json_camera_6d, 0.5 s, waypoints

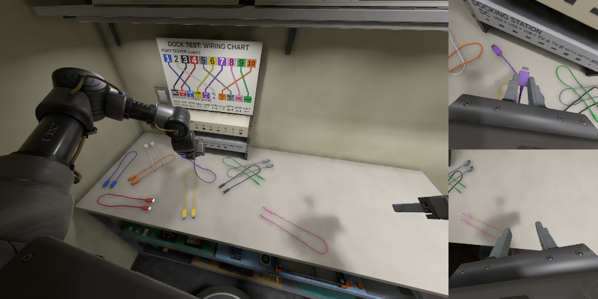R 504 157 433, -2 36 93, 100 -4 4, 50. L -137 21 762, 2 24 97, 100 3 -2, 19. Base. Camera 656, 0 -73 -69
{"right": {"position": [0.504, 0.157, 0.433], "rotation": [-0.054, -0.932, 0.359, 0.998, -0.043, 0.036], "gripper": 0.050}, "left": {"position": [-0.137, 0.021, 0.762], "rotation": [0.032, -0.970, 0.242, 0.999, 0.028, -0.023], "gripper": 0.019}, "base": [0.000, 0.000, 0.000]}

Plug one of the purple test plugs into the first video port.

{"right": {"position": [0.505, 0.158, 0.434], "rotation": [-0.053, -0.932, 0.359, 0.998, -0.043, 0.036], "gripper": 0.050}, "left": {"position": [-0.114, 0.015, 0.808], "rotation": [0.162, -0.960, 0.227, 0.980, 0.131, -0.148], "gripper": 0.000}, "base": [0.000, 0.000, 0.000]}
